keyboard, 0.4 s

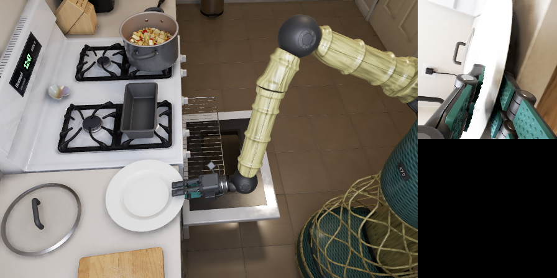R -85 989 492, -98 21 -6, 21 98 2, 19. Camera 1628, 2 81 59, 100 -2 0

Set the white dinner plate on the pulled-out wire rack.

> d1 x19
